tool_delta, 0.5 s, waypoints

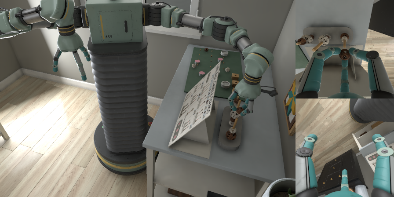R -294 486 770, 0 100 0, 100 0 9, 142, tips 0 -82 147, 71 41 147, -71 41 147. L 387 640 683, 0 100 0, 15 0 -99, 25, tips 0 21 146, 18 -10 146, -18 -11 146. Base. Camera 857, 0 65 76, 100 0 0

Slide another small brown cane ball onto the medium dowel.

R500500500 L500498544500500500485t500491496i487508494m513507494 B500500500
